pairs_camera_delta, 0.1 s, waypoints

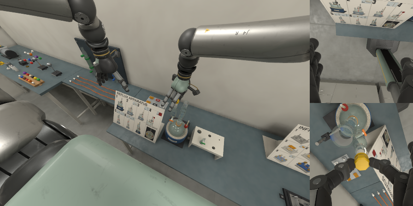R 123 -19 567, -3 66 75, -76 47 -45, 17, tips 0 -17 144, 23 79 145, 0 17 146, -23 88 141. L -204 -93 518, 0 64 77, 90 33 -28, 126, tips 0 76 145, 23 -74 147, 0 -74 147, -23 -74 147. Base. Camera 829, 0 -64 -77

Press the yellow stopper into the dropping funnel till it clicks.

R: position x=+0 y=+5 z=+6 rotation rx=-0.1 ry=+0.3 rz=+0.2 grip=-14 thumb thumb_x=+0 thumb_y=+25 thumb_z=-13 index index_x=+0 index_y=+0 index_z=+0 middle middle_x=+0 middle_y=-36 middle_z=-21 ring ring_x=+0 ring_y=+1 ring_z=+0 | L: position x=+0 y=-1 z=+0 | base forward=+0 left=-1 turn_left=+0.0
